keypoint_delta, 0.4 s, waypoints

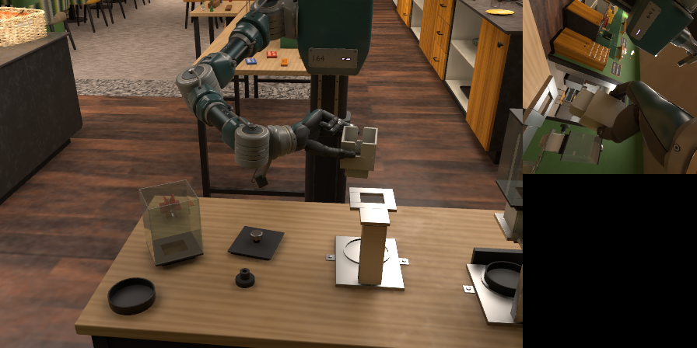R 182 449 1036, 97 18 -18, 22 -21 95, 56, tips 16 12 124, 24 83 125, 7 83 125, -10 43 56, -22 42 51. Base. Camera 749, -1 45 89, 100 2 0

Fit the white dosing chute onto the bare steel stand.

R520561469519458536497465511t502532493i499483498m499482496r500500500l500500500 B500500500
